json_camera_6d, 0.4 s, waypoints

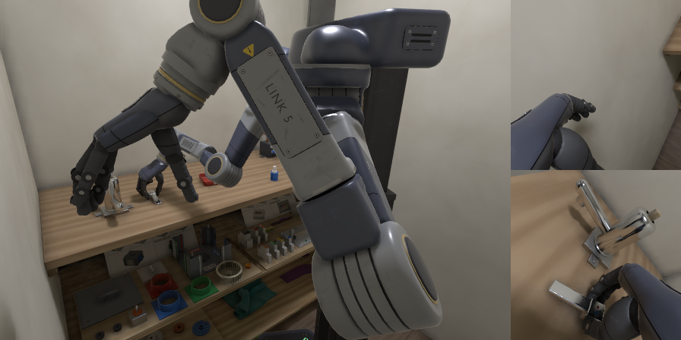R -402 94 1107, -12 88 47, -80 19 -56, 20, tips 15 28 124, 24 63 126, 7 64 125, -10 43 56, -22 42 51. L -143 33 364, -1 94 33, 99 -3 12, 96, tips 15 12 123, 21 -106 124, 4 -106 125, -13 -107 122, -28 -104 102. Base. Camera 480, 1 -94 -33
{"right": {"position": [-0.402, 0.094, 1.107], "rotation": [0.582, 0.445, -0.681, -0.804, 0.190, -0.563], "gripper": 0.020, "thumb": [0.015, 0.028, 0.124], "index": [0.024, 0.063, 0.126], "middle": [0.007, 0.064, 0.125], "ring": [-0.010, 0.043, 0.056], "little": [-0.022, 0.042, 0.051]}, "left": {"position": [-0.143, 0.033, 0.364], "rotation": [-0.125, -0.332, 0.935, 0.992, -0.032, 0.121], "gripper": 0.096, "thumb": [0.015, 0.012, 0.123], "index": [0.021, -0.106, 0.124], "middle": [0.004, -0.106, 0.125], "ring": [-0.013, -0.107, 0.122], "little": [-0.028, -0.104, 0.102]}, "base": [0.000, 0.000, 0.000]}

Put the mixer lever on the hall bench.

{"right": {"position": [-0.402, 0.094, 1.107], "rotation": [0.582, 0.445, -0.681, -0.804, 0.190, -0.563], "gripper": 0.022, "thumb": [0.015, 0.026, 0.124], "index": [0.024, 0.065, 0.126], "middle": [0.007, 0.066, 0.125], "ring": [-0.011, 0.044, 0.055], "little": [-0.021, 0.041, 0.051]}, "left": {"position": [-0.143, 0.033, 0.364], "rotation": [-0.125, -0.332, 0.935, 0.992, -0.031, 0.122], "gripper": 0.096, "thumb": [0.015, 0.012, 0.123], "index": [0.021, -0.106, 0.124], "middle": [0.004, -0.106, 0.125], "ring": [-0.013, -0.107, 0.122], "little": [-0.028, -0.104, 0.102]}, "base": [0.000, 0.000, 0.000]}
